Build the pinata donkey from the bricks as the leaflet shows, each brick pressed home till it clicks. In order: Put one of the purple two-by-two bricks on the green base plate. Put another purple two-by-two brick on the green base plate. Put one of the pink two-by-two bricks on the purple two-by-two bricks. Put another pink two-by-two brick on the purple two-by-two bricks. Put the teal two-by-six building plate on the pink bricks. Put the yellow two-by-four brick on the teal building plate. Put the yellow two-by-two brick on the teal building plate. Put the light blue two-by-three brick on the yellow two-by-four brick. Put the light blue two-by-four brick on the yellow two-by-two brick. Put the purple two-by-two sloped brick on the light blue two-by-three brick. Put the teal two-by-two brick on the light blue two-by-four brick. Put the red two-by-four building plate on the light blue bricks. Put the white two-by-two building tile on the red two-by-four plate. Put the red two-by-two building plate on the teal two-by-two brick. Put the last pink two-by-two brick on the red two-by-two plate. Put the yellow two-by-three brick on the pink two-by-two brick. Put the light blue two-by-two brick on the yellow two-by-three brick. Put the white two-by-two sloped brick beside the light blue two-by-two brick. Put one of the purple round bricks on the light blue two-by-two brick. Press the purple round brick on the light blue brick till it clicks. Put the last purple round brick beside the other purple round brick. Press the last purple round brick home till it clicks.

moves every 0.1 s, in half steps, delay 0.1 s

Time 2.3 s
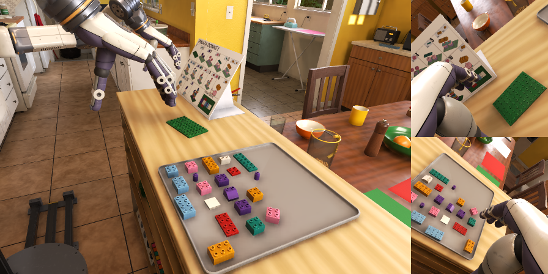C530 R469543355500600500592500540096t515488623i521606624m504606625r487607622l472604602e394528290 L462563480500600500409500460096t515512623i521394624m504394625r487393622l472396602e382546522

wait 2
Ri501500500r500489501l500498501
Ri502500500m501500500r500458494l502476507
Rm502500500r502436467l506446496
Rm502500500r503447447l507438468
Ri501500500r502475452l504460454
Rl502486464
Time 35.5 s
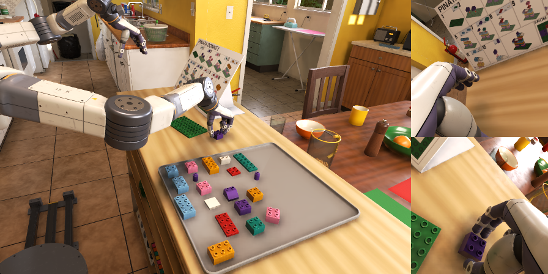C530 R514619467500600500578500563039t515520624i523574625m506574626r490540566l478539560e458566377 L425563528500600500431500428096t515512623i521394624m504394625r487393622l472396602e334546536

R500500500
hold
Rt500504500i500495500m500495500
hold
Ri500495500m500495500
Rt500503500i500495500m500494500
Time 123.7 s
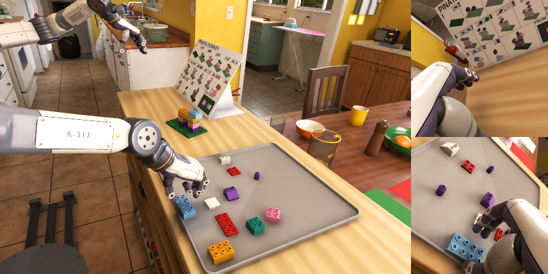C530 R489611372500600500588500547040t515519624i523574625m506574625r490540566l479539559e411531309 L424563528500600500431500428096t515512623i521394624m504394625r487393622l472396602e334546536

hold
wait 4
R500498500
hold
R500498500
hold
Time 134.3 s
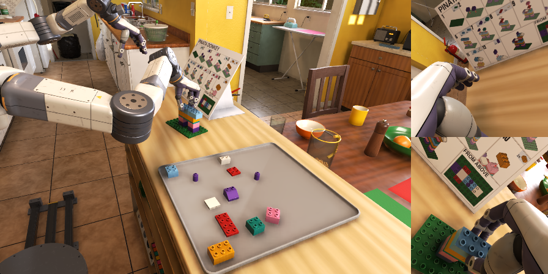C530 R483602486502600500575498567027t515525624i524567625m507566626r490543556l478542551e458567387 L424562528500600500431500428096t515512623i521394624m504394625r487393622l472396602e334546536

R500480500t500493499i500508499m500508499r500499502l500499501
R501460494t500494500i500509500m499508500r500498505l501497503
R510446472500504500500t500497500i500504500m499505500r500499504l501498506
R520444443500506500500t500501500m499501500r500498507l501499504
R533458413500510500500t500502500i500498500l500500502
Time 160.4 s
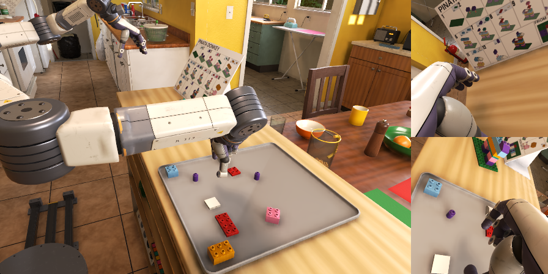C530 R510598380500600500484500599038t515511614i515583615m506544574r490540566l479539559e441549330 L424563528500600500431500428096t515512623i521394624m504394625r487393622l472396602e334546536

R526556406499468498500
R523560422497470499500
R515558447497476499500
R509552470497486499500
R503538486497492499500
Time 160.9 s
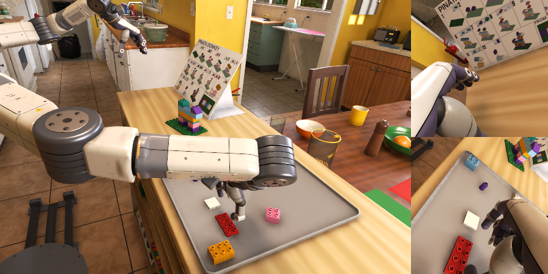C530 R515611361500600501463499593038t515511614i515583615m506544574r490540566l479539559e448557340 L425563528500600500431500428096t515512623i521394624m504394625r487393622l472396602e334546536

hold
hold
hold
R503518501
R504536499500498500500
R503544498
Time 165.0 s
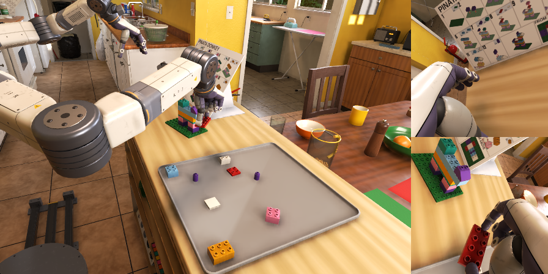C530 R499588433500600499533501594035t515513613i515581615m506545564r490542557l478541552e448555341 L425563528500600500431500428096t515512623i521394624m504394625r487393622l472396602e334546536

R470492621500534500500e536524586
R471496623501534502500e535522599
R471500623500536500500e531514604
R472506620500536500500e526512610
R472512617500538500500
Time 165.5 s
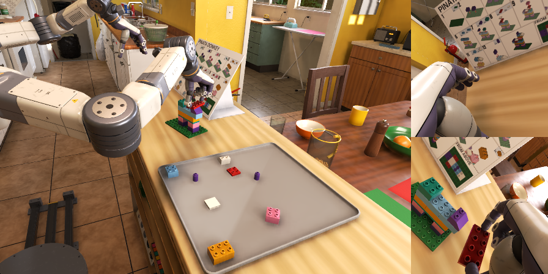C530 R492587462500600500557500582035t515513613i515581615m506545564r490542557l478541552e457559362 L425563528500600500431500428096t515512623i521394624m504394625r487393622l472396602e334546536

R476524600502536499500
R484538573502530499500
R490546543502520499500
R498544518500510500500
R499530503
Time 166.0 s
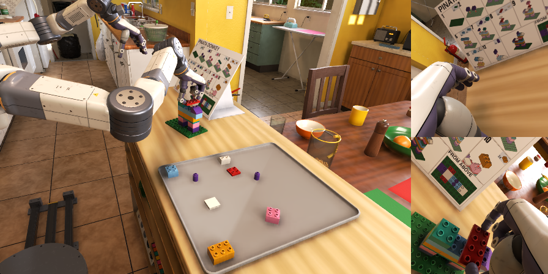C530 R488594480500600500575500566035t515513613i515581615m506545564r490542557l478541552e459563382 L424563529500600500431500428096t515512623i521394624m504394625r487393622l472396602e334546536

R500518500
hold
hold
hold
R501502497505498504500
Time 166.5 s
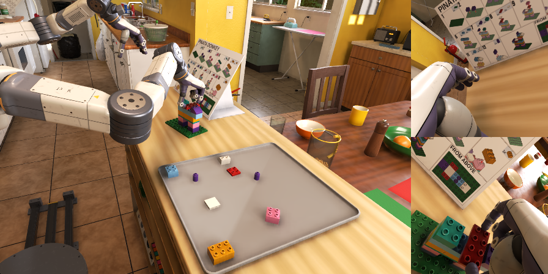C530 R488597481500600500575500566035t515513613i515581615m506545564r490542557l478541552e459565383 L424563528500600500431500428096t515512623i521394624m504394625r487393622l472396602e334546536

R503506493511496509500
R504508492
R504506495
R500506500
R501506502
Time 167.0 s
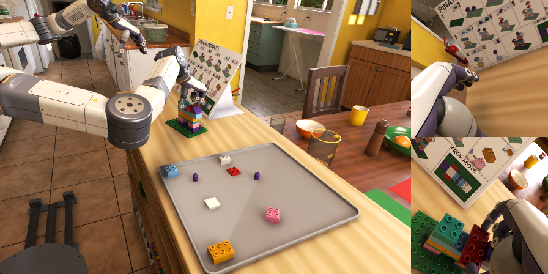C530 R488599480496600505574500567035t515513613i515581615m506545564r490542557l478541552e458566380 L425563528500600500431500428096t515512623i521394624m504394625r487393622l472396602e334546536

hold
R500502500
hold
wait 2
R500508500
R500514500
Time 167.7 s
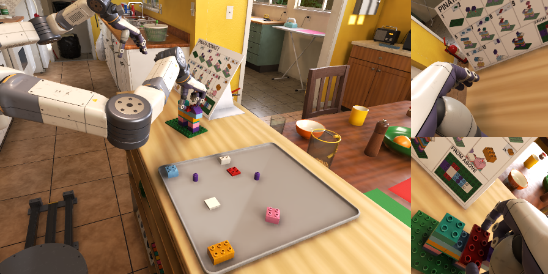C530 R488599480496600505574500567035t515513613i515581615m506545564r490542557l478541552e458566380 L424563528500600500431500428096t515512623i521394624m504394625r487393622l472396602e334546536

R500518500
R500522500t501503500i501496499
R502526499
R502530499
R500526500
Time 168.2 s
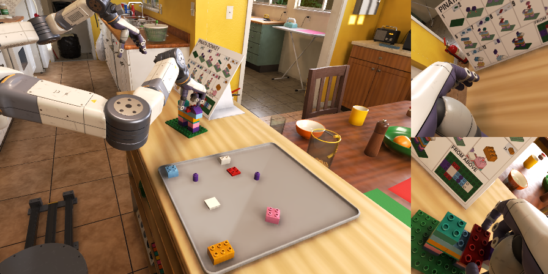C530 R488600480497600506574499567035t515513613i515581614m506545564r490542557l478541552e458567380 L424562528500600500431500428096t515512623i521394624m504394625r487393622l472396602e334546536

R500524500t500504500i500495499
R500514500
R500504500
R500502500
R500502500
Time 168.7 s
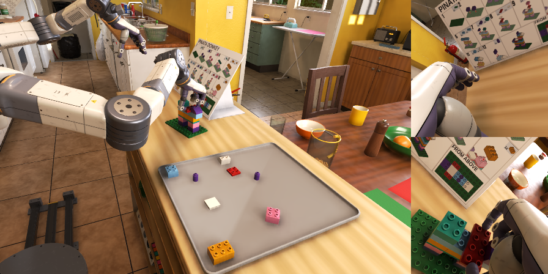C530 R488600480496600505574499567036t515513612i515582613m506545564r490542557l478541552e458567380 L424563528500600500431500428096t515512623i521394624m504394625r487393622l472396602e334546536

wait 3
R500502500t500502500i500497500
R500500500t500501500i501500500
Rt500499502i500501502
R500496500
R500480500
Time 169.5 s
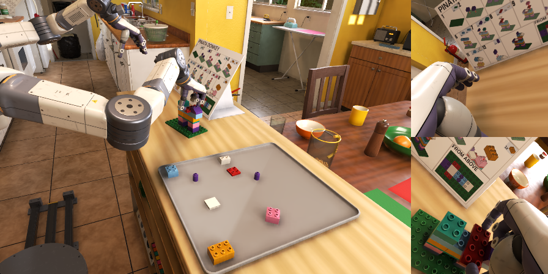C530 R488600480496600505574500567036t515512613i515582614m506545564r490542557l478541552e458567380 L424563528500600500431500428096t515512623i521394624m504394625r487393622l472396602e334546536

R502462496
R507444474500504500500t500499500m500499503r500500502l500500502
R511442445500506500500i500501500m500499506r500499504l500499504
R516456412499508498500m500499507l500499503e497472423
R520476390497508499500t500499500m500500506e490474406
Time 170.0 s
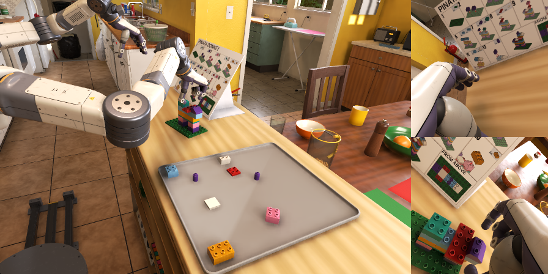C530 R489590474496600505576500565037t515511614i515583615m506544568r490541560l478540555e459564377 L424563529500600500431500428096t515512623i521394624m504394625r487393622l472396602e334546536

R523490379497510499500m500500504r500500502l500500502e481476392
R523498376497508499500m500500503
R523506379499508498500r500500502
R521510380499508498500r500500502l501500502
R521514380497508499500r500500502
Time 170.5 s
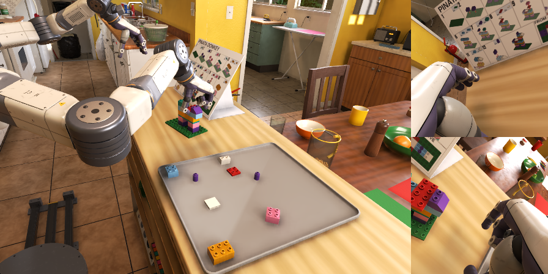C530 R495589445498600504580499560038t515510614i515583615m506544574r490541563l478540557e454558353 L425563528500600500431500428096t515512623i521394624m504394625r487393622l472396602e334546536

R523516379497508499500r500500502
R523520379498508501500
R523524379498508501500r500499501l500499501
R522526382497508499500
R522530382499508498500r500499501
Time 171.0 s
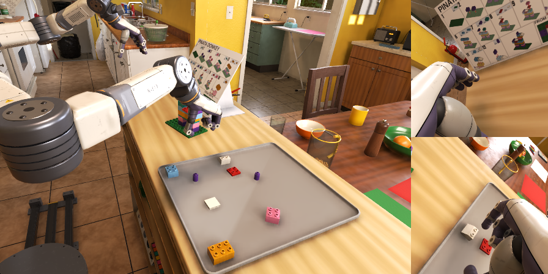C530 R500594417498600502584500554038t515510614i515583615m506544574r490541565l478539559e442549331 L425563528500600500431500428096t515512623i521394624m504394625r487393622l472396602e334546536

R522536385499508498500
R523540383497508499500l501500500e448462455
R520548390497508499500e459472467
R521554395497508499500
R516558412499508498500
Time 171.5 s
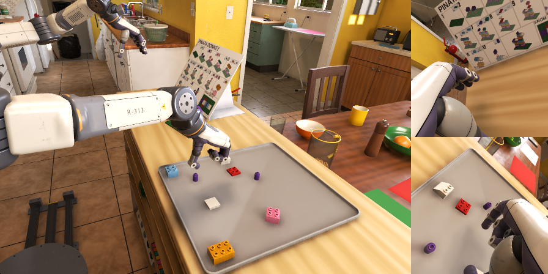C530 R505603390499600501587500549038t515510614i515583615m506544574r490540566l479539559e429539319 L424562528500600500431500428096t515512623i521394624m504394625r487393622l472396602e334546536

R513560429499506498500
R507556457499504498500
R503548476
R502530492
hold
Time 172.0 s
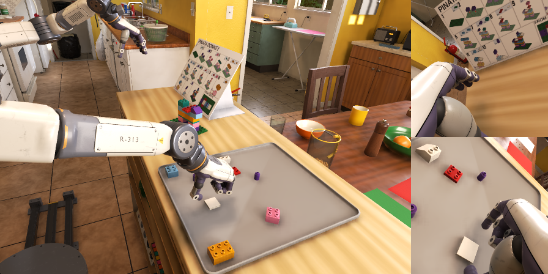C530 R507615377500600500589500545038t515510614i515583615m506544574r490540566l479539559e426537317 L425563528500600500431500428096t515512623i521394624m504394625r487393622l472396602e334546536

hold
hold
R501504502t500503495i501495492
R501508502t501505493i501495493
R501512502i501496494
R500512500t501504496i501496498
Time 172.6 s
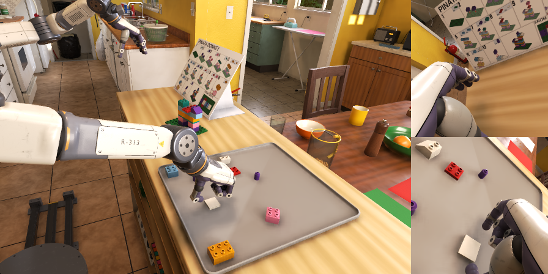C530 R507617377500600500589500545033t515513611i516579609m506544574r490540566l479539559e427537317 L424563528500600500431500428096t515512623i521394624m504394625r487393622l472396602e334546536

R500518500t500505498i500496499
R500526500t500507498i500494498m500500499r500500499l500500499
R498530501t500502499i500498500m500500501r501500500l500500501
R500528500t501505499i501494499m500500499r500500499l500500499
R500520500t501499500i500501501m500500501r500500501l500500501
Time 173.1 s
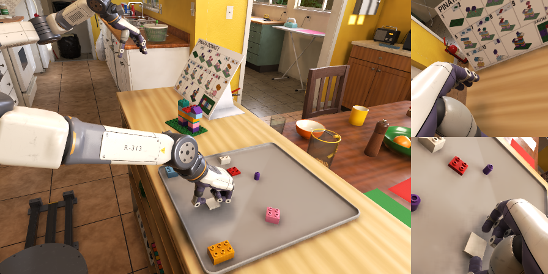C530 R507622377500600500589500545023t516521606i517573607m506544574r490540565l479539559e428538318 L424563528500600500431500428096t515512623i521394624m504394625r487393622l472396602e334546536

R500514500t500499501
hold
hold
Rt500499500i500502501
Ri499502501
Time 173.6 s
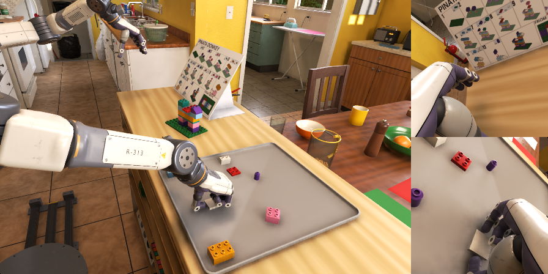C530 R507624377500600500589500545024t516520606i517573607m506544575r490540566l478539560e429539319 L424563528500600500431500428096t515512623i521394624m504394625r487393622l472396602e334546536

hold
Rt500504500i500496501
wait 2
Rt501503500i501495500
Rt501503500i501495500
hold
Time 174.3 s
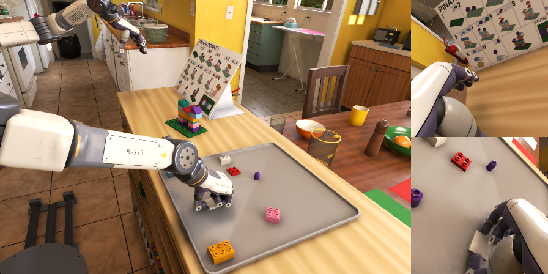C530 R507624377501600500589499545017t517524606i517568607m506544575r490540566l478539560e429539319 L424563528500600500431500428096t515512623i521394624m504394625r487393622l472396602e334546536

Rt500499499i500499499m500500499r500500499l501500499
Rt500502499i500498499m500500497r500500497l501500497
hold
Rt500504499i500496499m500500497r500500497
Rm500500497r500500497l501500497
Rm500500497
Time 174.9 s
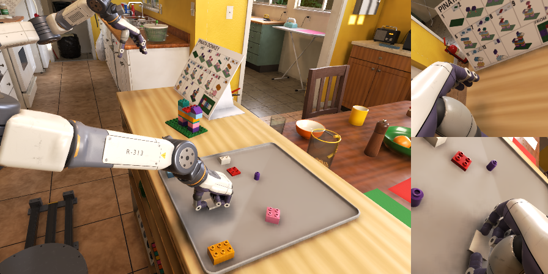C530 R507624377500600500589500545016t517525606i517568607m506544571r490540563l479539557e429539319 L424563528500600500431500428096t515512623i521394624m504394625r487393622l472396602e334546536

Rm500500497r500500497
Rm500500497r500500497l500501498
R502498499
R502492499m500500497r500501498
R502478499m500501498l500501499
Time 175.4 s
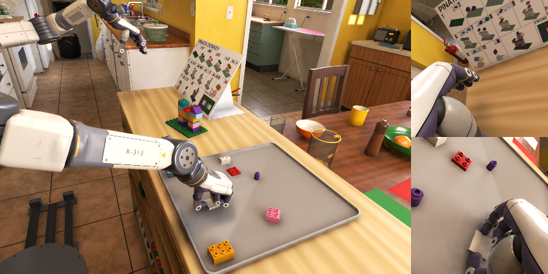C530 R507624377500600500589500545016t517525606i517568607m506544567r490540559l479540554e429539319 L424563528500600500431500428096t515512623i521394624m504394625r487393622l472396602e334546536

R500458500
R498438511
R494420531501498502500m500500499r499501499l500501499
R487416559501494502500
R485420585504492502500
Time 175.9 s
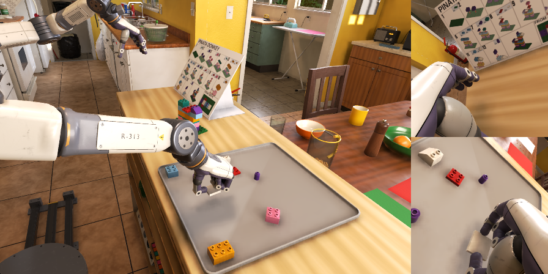C530 R507612380500600500589500546016t517525606i517568607m506545565r490541558l478541552e427537317 L424563528500600500431500428096t515512623i521394624m504394625r487393622l472396602e334546536

R479434605504492502500
R480446617504492502500
R479456620503492501500
R477462621503492501500
R476466622503492501500
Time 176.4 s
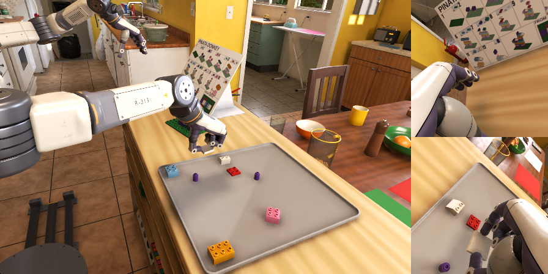C530 R502598406499600503586500552016t517525606i517568607m506544564r490541558l478542552e433542322 L424563528500600500431500428096t515512623i521394624m504394625r487393622l472396602e334546536

R477470624504492502500
R477474624504492502500
R478478625504492502500
R475482625501492502500e553542594
R476486626501492502500e550532604
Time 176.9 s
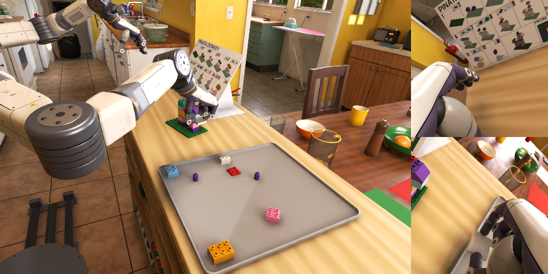C530 R496591435497600505582499557016t517525606i517568607m506544564r490541558l478542552e447554339 L425563528500600500431500428096t515512623i521394624m504394625r487393622l472396602e334546536

R476488626503492501500
R476494626503492501500
R477500624503492501500
R476508619504492502500
R478516608504492502500
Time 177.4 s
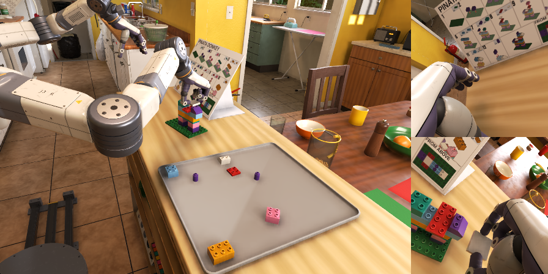C530 R490589465495600507578500563016t517525606i517568607m506544564r490541558l478542552e457561364 L425563528500600500431500428096t515512623i521394624m504394625r487393622l472396602e334546536

R481530587503492501500
R488538558503494501500
R494542528
R500532507
hold
